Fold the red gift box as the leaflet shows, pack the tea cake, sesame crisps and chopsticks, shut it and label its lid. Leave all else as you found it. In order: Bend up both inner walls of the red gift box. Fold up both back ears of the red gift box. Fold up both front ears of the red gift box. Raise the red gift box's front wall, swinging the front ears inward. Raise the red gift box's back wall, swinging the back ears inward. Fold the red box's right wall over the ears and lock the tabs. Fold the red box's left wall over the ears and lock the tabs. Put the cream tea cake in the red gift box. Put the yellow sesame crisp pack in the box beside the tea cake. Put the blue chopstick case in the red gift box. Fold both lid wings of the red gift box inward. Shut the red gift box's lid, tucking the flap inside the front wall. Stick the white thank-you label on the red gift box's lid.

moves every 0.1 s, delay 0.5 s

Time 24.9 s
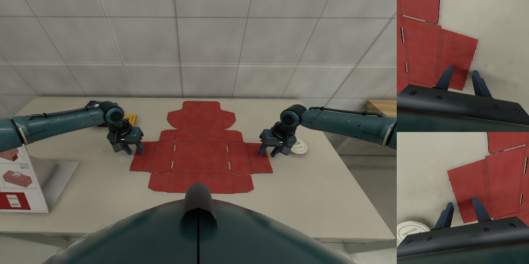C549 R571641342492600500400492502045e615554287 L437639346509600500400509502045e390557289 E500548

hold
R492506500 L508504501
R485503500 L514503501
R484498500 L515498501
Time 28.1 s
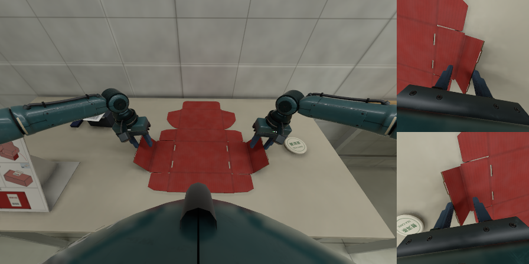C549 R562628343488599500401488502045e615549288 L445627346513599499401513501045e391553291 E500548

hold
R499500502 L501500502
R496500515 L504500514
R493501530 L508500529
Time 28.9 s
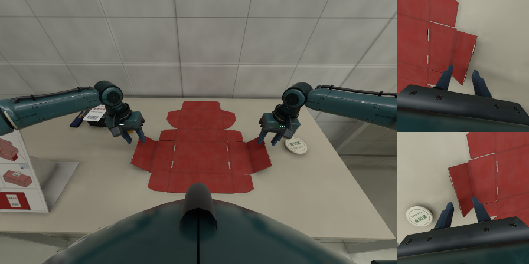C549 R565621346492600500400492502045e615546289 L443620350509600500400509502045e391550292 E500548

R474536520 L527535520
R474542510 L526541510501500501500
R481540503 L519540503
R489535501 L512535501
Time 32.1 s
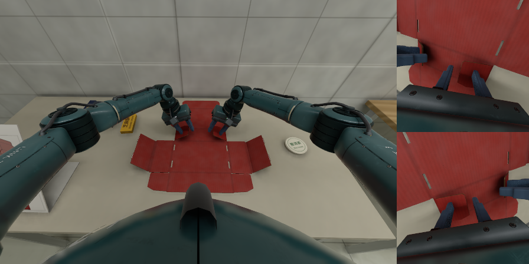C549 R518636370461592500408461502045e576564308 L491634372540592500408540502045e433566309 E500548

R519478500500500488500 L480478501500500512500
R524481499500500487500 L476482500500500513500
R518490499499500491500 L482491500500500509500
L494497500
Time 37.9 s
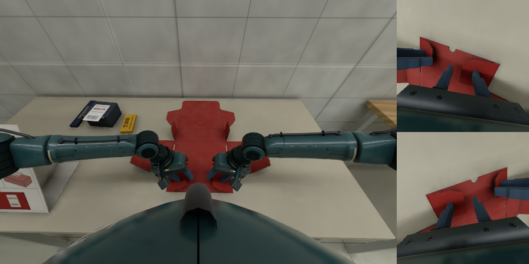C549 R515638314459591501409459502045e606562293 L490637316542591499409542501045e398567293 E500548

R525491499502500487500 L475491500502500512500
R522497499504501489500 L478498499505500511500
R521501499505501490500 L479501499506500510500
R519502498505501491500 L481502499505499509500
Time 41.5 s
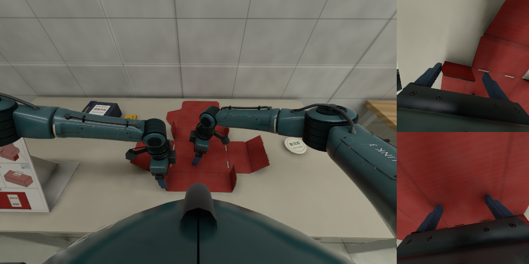C548 R497643347475597501498500400099e570563310 L473631322500600500502500600096e405549304 E500548

L501499535
L500505534
L499509531
L499509521
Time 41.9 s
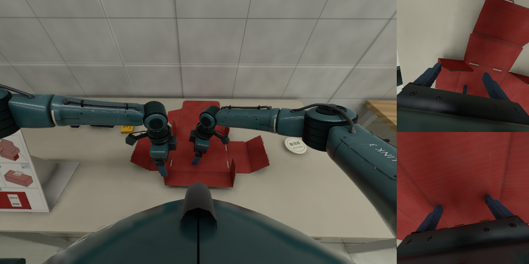C548 R497643347475597501498500400099e570563310 L473623331500600499502501600097e407545305 E500548

hold
L499506503
hold
L499505500
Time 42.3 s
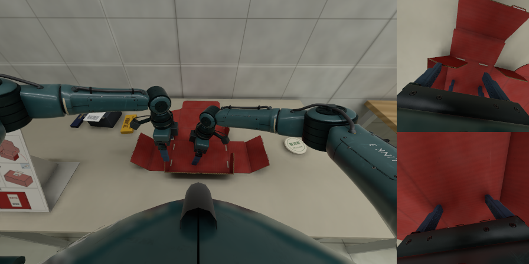C548 R497642347475597501498500400099e570563310 L474621343500600498502502600096e412545308 E500548

L498503489
L497500477
L497502467
R501516498 L499504464e486497493
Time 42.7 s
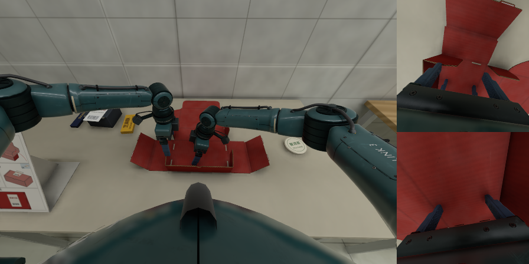C548 R497642347475597501498500400099e570563310 L474622346500600499502501600095e413546308 E500548

R500506498 L511503472e500498500
R502496499 L523501487500500499505e514500507
R513490508501500497500 L530503506500500497500
R526486519504500494500 L531506521500500493500
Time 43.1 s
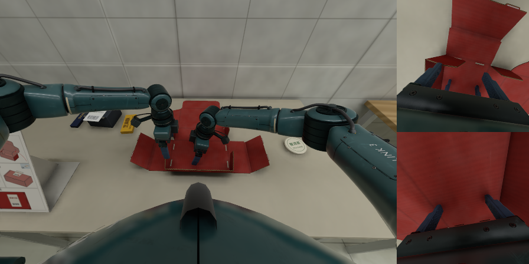C548 R497642347475597501498500400099e570562310 L473621340500600499502501600096e408545306 E500548

R536488529506501492500 L534513528500500490500
R540490535507501491500 L540519529500500489500
R541496539508501490500e501489503 L545525523500500488500
R538501540508501489500e494492503 L545528517500500488500
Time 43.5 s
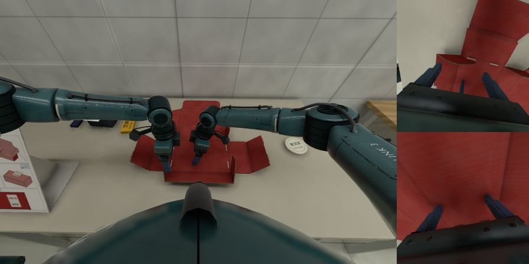C549 R498641346475597500498500400100e572560309 L480622329501600500502500600100e412545306 E500548

R532504538508501490500 L536531510500500491500
R526504531507501492500 L525530506501500494500
R515503518504501495500 L513524502
L504518500e506507498
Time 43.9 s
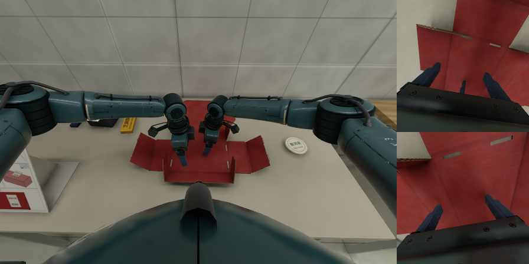C549 R512636359487599510497509400100e575556310 L495627341514599499502500600100e423553309 E500548

L499512500
R500501500 L499514500
L499515500
hold
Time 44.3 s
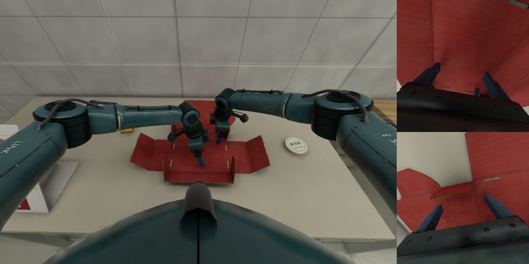C549 R525637374500598520498520402100e572555310 L509639344526597499502500600100e433563309 E500548

hold
hold
hold
R501503503
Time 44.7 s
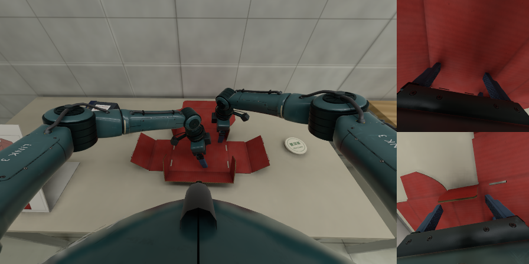C549 R526637375501598521498521402100e571556311 L509641345526596500502499600100e434563310 E500548

R501503504
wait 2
R516502502
R529501501
R524501494500501500500
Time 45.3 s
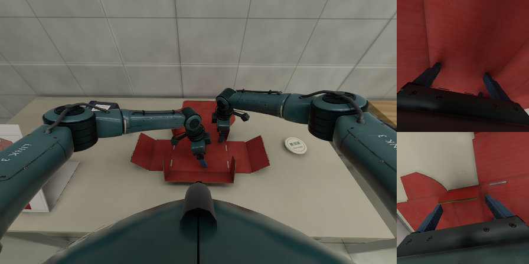C549 R526638375501598521498521402100e571556311 L509641345526597500502499600100e434563310 E500548

R507500485
R499492482
R499483483e516483498
R499481481e517482497
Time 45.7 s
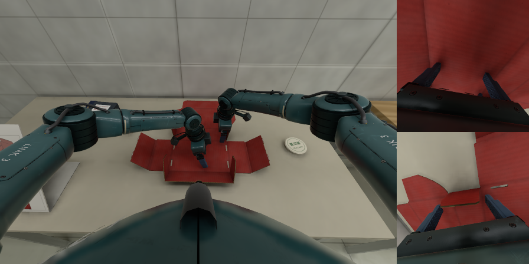C549 R532638375501598521498521402100e576556310 L509641345526597500502499600100e434563310 E500548

R498483479499501500500e515484497
R495487476499505501500
R493490473499510502500
R492495472498513503500
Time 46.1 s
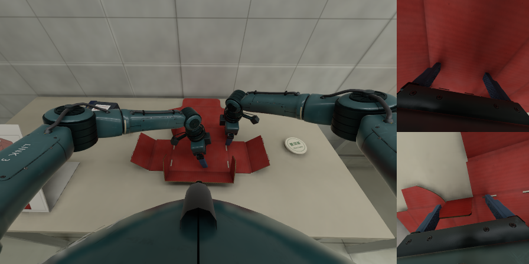C549 R533634368501598521497521402101e584552309 L509641345526597500502499600100e434563310 E500548

R492500472498514503500
R494505472498511502500
R496509474498507502500
R498511483
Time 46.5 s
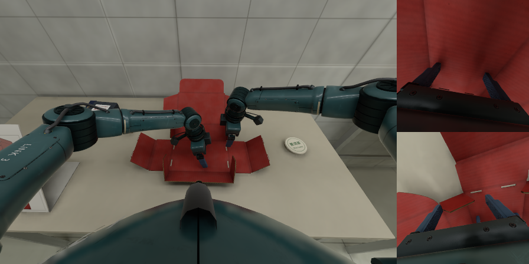C549 R532627359501597522490522403101e589546307 L509641345526597500502499600100e434563310 E500548

R500512493
hold
hold
hold
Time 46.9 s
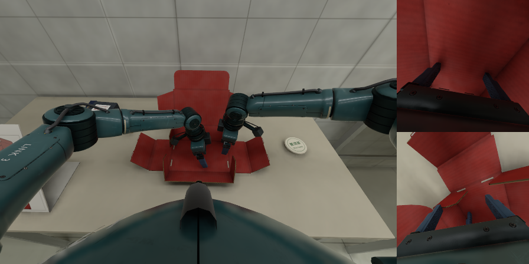C549 R529626348501597523474522406100e593546306 L509641346526597500502499600100e434563310 E500548

R501511497 L499503500
R501512494 L497493498499500501492
R501513494 L489484492499500503500
R502514496 L480477486500500506500
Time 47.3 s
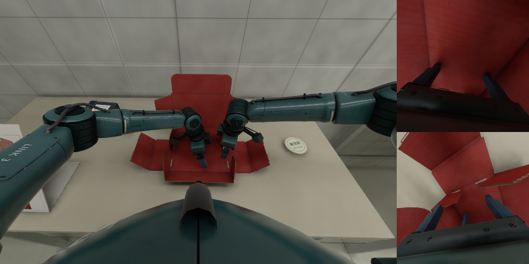C548 R529627346501597523473523406100e593547306 L509641346526597500502499600100e434563310 E500548

L472477480501501509500
R502513499 L467478475502501510500e473473499
L464481472504500511500
L462484471505499511500
L459488474505500509500
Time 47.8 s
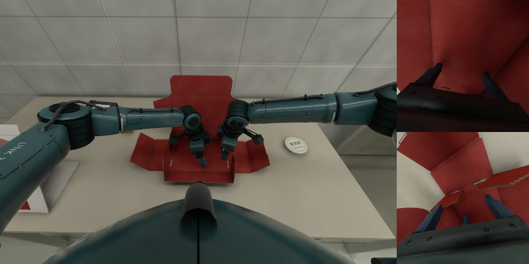C549 R528627344501597524473523407100e593547305 L506636343523597500502500600092e428558310 E500548

L457491480504500507500
L460496490502500504500
L466499498e473492486
L480499510e487493493
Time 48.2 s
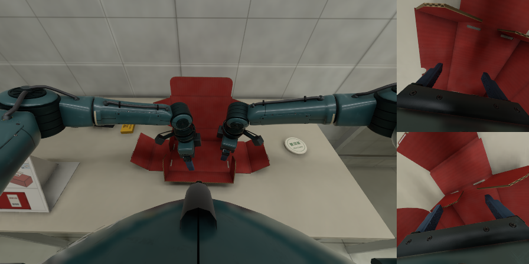C549 R529628344501597524473524407100e593547305 L492627332509599505503495600092e417549309 E500548

L494497520
L501495527
L502493529
L502496530
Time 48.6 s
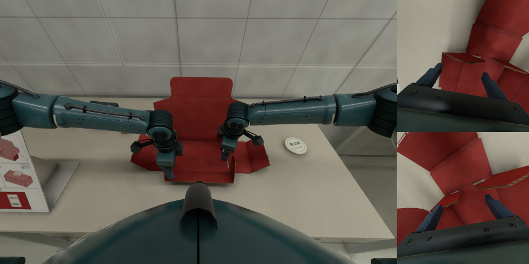C549 R529628344501597525473524407100e594547305 L475624325501599511503489599092e404544303 E500548

L502499530
L502505531
L502509529
L501513520495499501500
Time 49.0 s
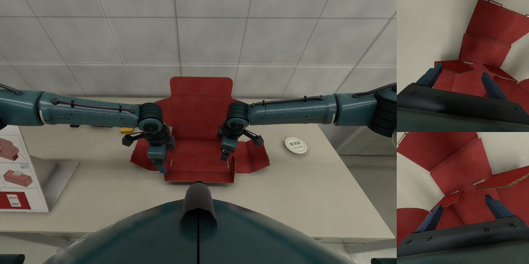C549 R529627344501597525473524407100e593547305 L472621333501599510503490599092e405542304 E500548

L500513510491500501500
L500511503493500500500
hold
hold
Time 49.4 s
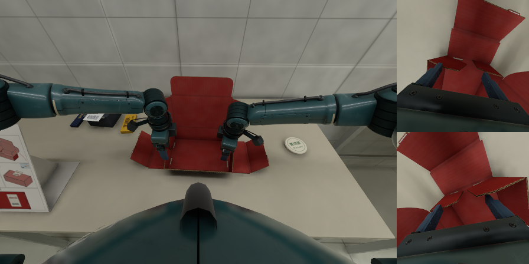C549 R529627344501597524473524407100e593547306 L473620344501600509503491600092e410543307 E500548

R501496500495500500480e499494501
R503480501494502501460e503484500
R511473505491508503460e509485496 Le501498501
R523478507488516505460
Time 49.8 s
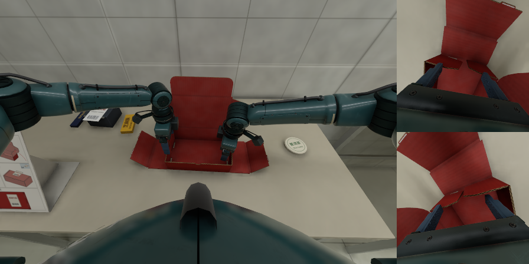C549 R528627344501597524473524407100e593547305 L473622348500600499503501600092e413546308 E500548

R533488506488525507460
R536497501489530509460
R536501498491532511460
R535502497492532511460
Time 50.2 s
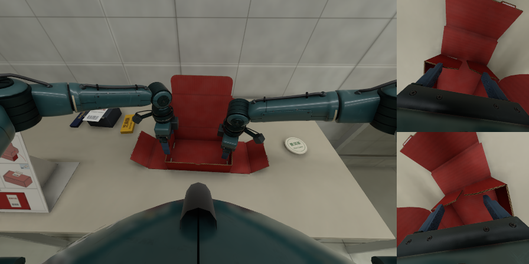C549 R530622344501598520471520406082e595542304 L473622348500600500503500600092e413545307 E500548

R534502497492532510460e526503477
R534502498492532510467e524500477
R533502498492532511500
R534504497492532511500
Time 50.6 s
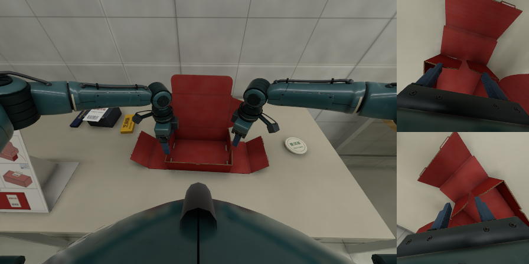C549 R543618345494600504437500422046e606543297 L473622348500600500503500600092e414544308 E500548

R534510498492531512500
R531518499493528512500
R519534500495518510500
R502546501499507508500
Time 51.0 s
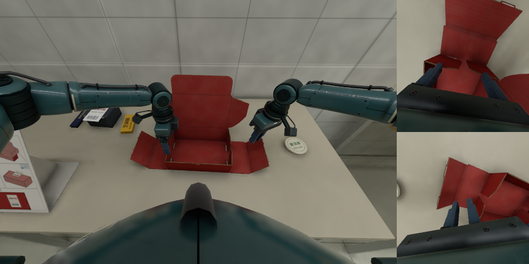C549 R557618344480598500410481460010e617544287 L473622348500600500503500600092e414544308 E500548

R483545501500501506500e488521511
R472533502500500505500e486516513
R467519503501500503500
R467510501500500502500
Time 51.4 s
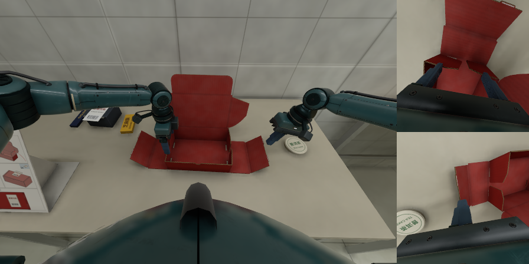C549 R570624343463593501407463503000e622549278 L473622348500600500503500600092e413544308 E500548

R472495501500499501500
R479481500500499501510 L501505499
R483475501500499501509
R485476501500500502519
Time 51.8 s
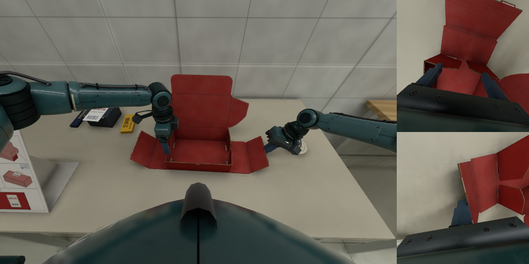C549 R563640344455589502411455506000e618557283 L473622348500600500503500600092e413545308 E500548

R484480502501500505500
R484484501501500508527
R482487501501500509500e499499502
R480488502500500507523e497498504
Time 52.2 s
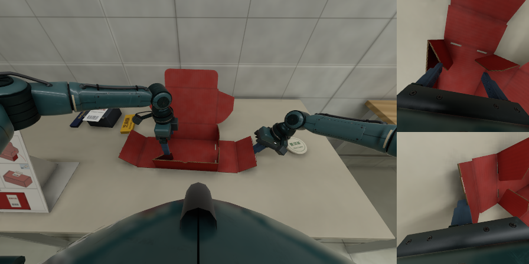C549 R554636344453588502412453505007e616555285 L473623348500600500503500600092e414545308 E500548

R476490502500500500500
R474493502499500493507
R477498501499500489500
R481502501499500488500
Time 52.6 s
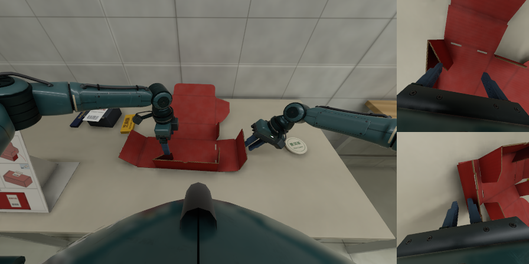C549 R547628344446584503416446505032e617554285 L473623348500600499503501600092e414545308 E500548

R483504501499500489500
R485504501499500490500
R490503501500500494500
hold
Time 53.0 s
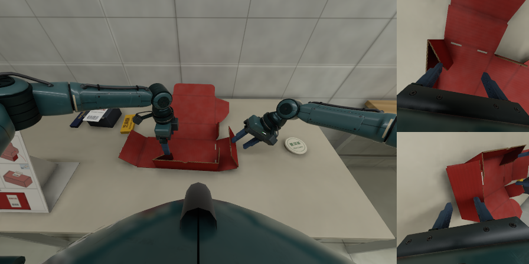C549 R537625345449586503414449505051e612552291 L473623348500600499503501600092e414545308 E500548

R500501500
hold
R500501500500500499495 L500504500501500500489
R497504500500499493500 L500505500
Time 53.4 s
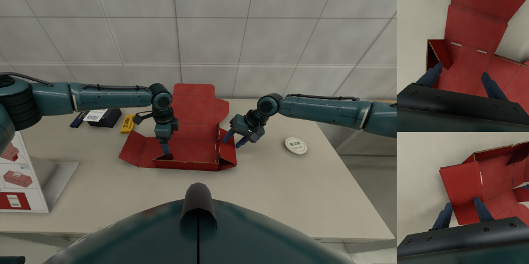C549 R531626345463593502407463506051e605550297 L473623348500600499503501600092e414545308 E500548

R495506501500499487496 L500507499
R495509503503500483500
R499517504505501482494e474491517
R503525506507501482500
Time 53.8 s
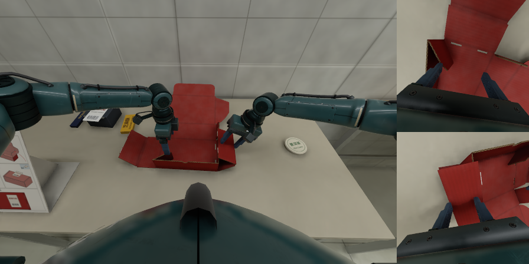C549 R530626345463593502407463506051e605550297 L473623348500600499503501600092e414545308 E500548

R507534510510502482492 L500507502
R511543514513503483500
R499504504499500500507 L500503504499500500500
hold
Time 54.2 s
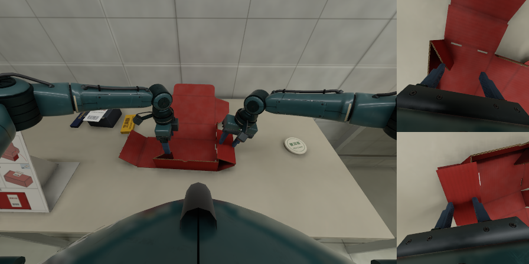C548 R528625347479598506402479504040e597545304 L473624348500600500503500600081e414545309 E500548

hold
hold
hold
R502503501
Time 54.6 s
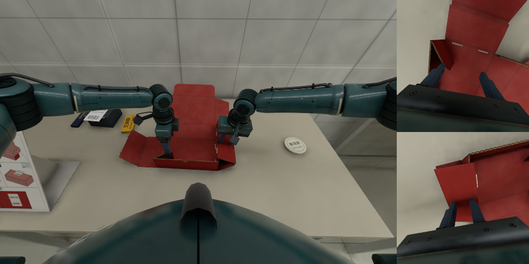C548 R528624347487599511401487502030e595543305 L473623348500600500503500600081e414545309 E500548

hold
R501502500
R502499500499501499507
R504491500495501498500
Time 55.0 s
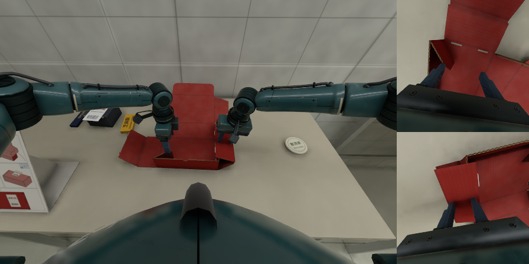C549 R527624347487598511401486502038e595543305 L473623348500600499503501600081e414545308 E500548

R504482502493499498518
R503475505493494496500
R501476507495489495500
R498479508497485495500e485486507
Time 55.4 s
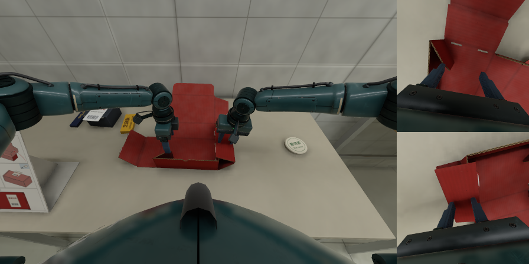C549 R527624347487599511401487503038e595542304 L473623348500600499503501600081e414545308 E500548

R497484508499484495500
R497487508501485495500 L500503500
R497490507501488496500 L500501500501500500504
R498493506500491497500 L500494500501501500500
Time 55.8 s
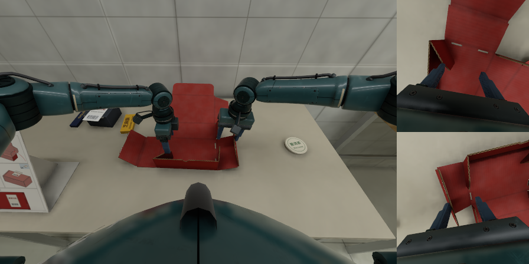C549 R529616348492600502400492499060e592539306 L473623348500600499503501600081e414545308 E500548

R499496504500495499500 L502487501501501499514
L506482502501501498500
L508482502501501496500
L511484502500501495500
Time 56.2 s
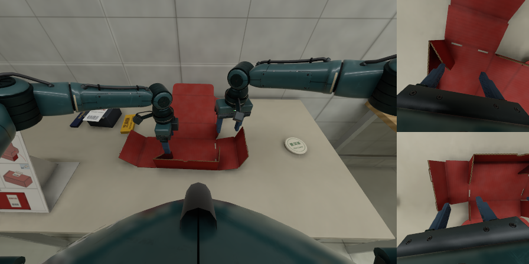C549 R528609351499600500403499477060e587535308 L473623348500600499503501600081e414545308 E500548

L510489502500500495500
R500500500500499499500 L508493501500500496500
L505496501
R500500500500500500500
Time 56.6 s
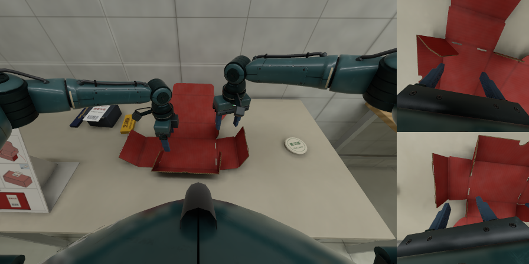C549 R528608353500600500404500471060e586534308 L475618348502600500505500600093e413542307 E500548

hold
hold
hold
hold
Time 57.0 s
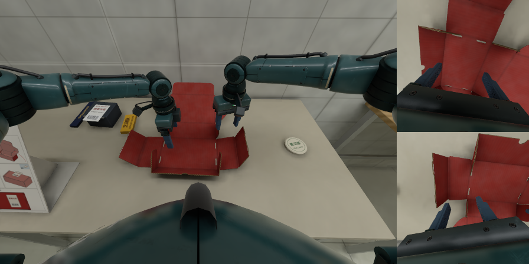C549 R528608353501600500404501471060e586534308 L478613348508600500505500600095e413542307 E500548

hold
R500499498
hold
R500499499
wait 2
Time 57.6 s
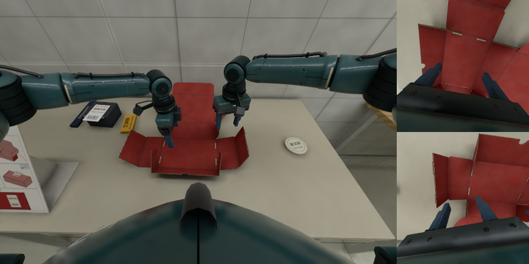C549 R528608353501600500404500471060e586534308 L479613349508600500505500600095e413542307 E500548

R499502506502490499540 L510508500500500496505
R497504513503480498500 L522517501499499492500
R496505518504474497500 L528527501499499491500e514520504
R495505520504470497500 L529533501500500491500e515522503
R496505520505468496500 L526539500500500492500e515525501
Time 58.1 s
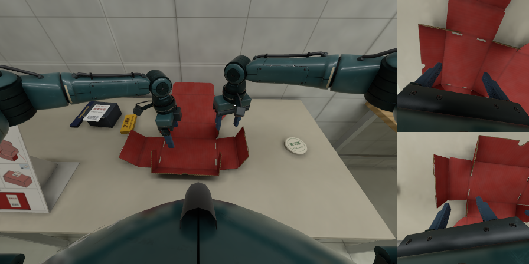C549 R528607352501600500404500471060e586534308 L479613349508600500505500600095e413542307 E500548

R495505520505468496500 L521539500500500494500e516526500
R495505521505468497500 L515536499e514522499
R495505521505468497500 L510530499500500498500e512518499
R495505520505468497500 L505522500
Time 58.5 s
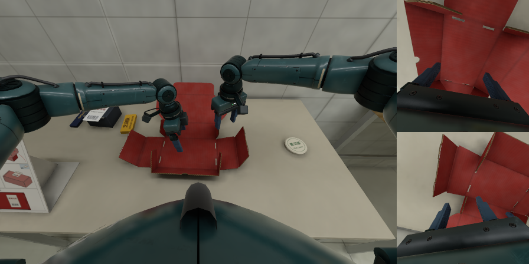C549 R526609359503600505420506440065e582536310 L489623349520598499505500600100e418549308 E500548

R495505520505469497500 L501517500
R496504517505475497500e491503503 L500512500
R497506513504481498500e493501502 L499513499
R498514507502489499500e496506501 L499514499
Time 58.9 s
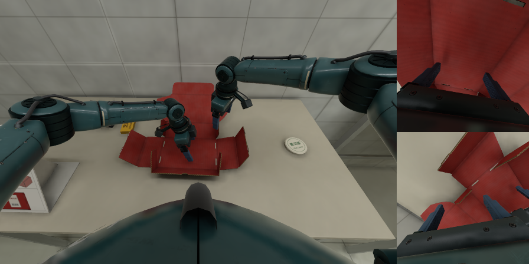C549 R524611367504599514456514411100e577538311 L496638349526597498505501600100e424559308 E500548

R499524501 L499514499499500501500
R500533497
R500536497
R500530497
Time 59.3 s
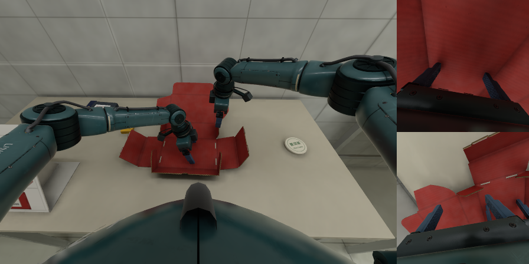C549 R522613375502598521492521403100e574540313 L497641350527596500504499600099e425561309 E500548

R501527498
R502526494
R502523489
R502513487505503500500e514495498
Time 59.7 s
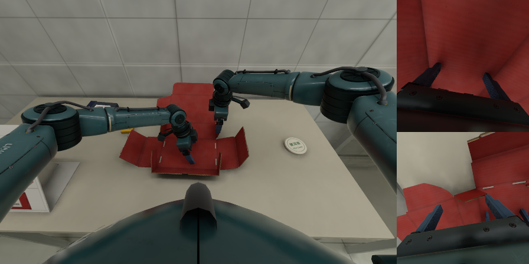C548 R522623374501598521496521402101e572546313 L497641350526597500504499600099e426561309 E500548

R500502485505505500500
R496495481503508501500
R493491479501510502500
R493495478500512503500
